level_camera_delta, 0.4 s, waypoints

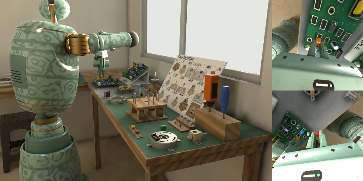R -235 232 1587, 0 100 0, -19 0 -98, 13. L -264 314 1732, -1 100 0, 92 1 40, 14. Base. Camera 389, 0 24 97, 100 1 0

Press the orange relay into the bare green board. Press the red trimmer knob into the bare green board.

R483508501500498500487 L503513505501507500487 B500500500
